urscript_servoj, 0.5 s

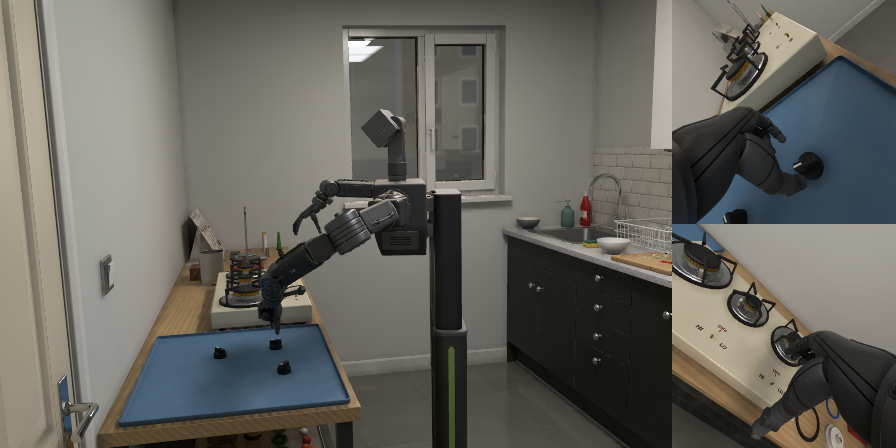R joints 95 99 -90 121 87 -59 9, 422 -398 257, -1 0 -100, 97 25 -1, 81, tips 13 -11 103, 18 89 104, 3 90 105, -10 91 102, -23 86 87. L joints 88 74 -119 108 112 -31 -52, 430 276 69, 0 0 -100, -42 91 0, 32, tips 13 -9 105, 13 -70 105, 5 -37 63, -8 -34 56, -18 -33 50. Torso joints 830. Base. Camera 61 1915 609, 10 -99 -14, -99 -10 -3
servoj([1.6634, 1.7237, -1.5690, 2.1143, 1.5137, -1.0255, 0.1590]) # right
rq_move(0) # right
set_thumb([0.013, -0.011, 0.103]) # right
set_index([0.018, 0.089, 0.104]) # right
set_middle([0.003, 0.090, 0.105]) # right
set_ring([-0.010, 0.091, 0.102]) # right
set_little([-0.023, 0.086, 0.087]) # right
servoj([1.5399, 1.2872, -2.0813, 1.8797, 1.9587, -0.5443, -0.9094]) # left
rq_move(155) # left
set_thumb([0.013, -0.009, 0.105]) # left
set_index([0.013, -0.070, 0.105]) # left
set_middle([0.005, -0.037, 0.063]) # left
set_ring([-0.008, -0.034, 0.056]) # left
set_little([-0.018, -0.033, 0.050]) # left
set_torso([0.830])
set_base([0.000, 0.000, 0.0000])

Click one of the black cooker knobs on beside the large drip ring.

servoj([1.6661, 1.7229, -1.5655, 2.1135, 1.5168, -1.0310, 0.1585]) # right
set_little([-0.024, 0.089, 0.085]) # right
servoj([1.4607, 1.2141, -2.1163, 1.7994, 2.0245, -0.4536, -1.0003]) # left
set_thumb([0.013, -0.008, 0.105]) # left
set_index([0.013, -0.069, 0.105]) # left
set_middle([0.005, -0.037, 0.062]) # left
set_ring([-0.009, -0.034, 0.056]) # left
set_little([-0.018, -0.033, 0.051]) # left
set_torso([0.828])
set_base([0.000, 0.000, 0.0002])
